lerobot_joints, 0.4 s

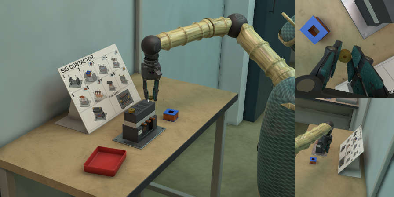R joints 121 33 72 101 -64 -86 -61, 710 -66 111, -1 0 -100, 83 56 0, 23. Torso joints 443. Camera -101 1670 937, 39 -83 -40, -90 -44 1
{"j1.pos": 121.1, "j2.pos": 33.4, "j3.pos": 72.1, "j4.pos": 101.4, "j5.pos": -64.4, "j6.pos": -85.6, "j7.pos": -61.2, "grip.pos": 21, "t1.pos": 442.6}

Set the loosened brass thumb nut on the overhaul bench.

{"j1.pos": 122.8, "j2.pos": 35.3, "j3.pos": 63.7, "j4.pos": 102.6, "j5.pos": -64.9, "j6.pos": -79.4, "j7.pos": -18.6, "grip.pos": 10, "t1.pos": 441.9}
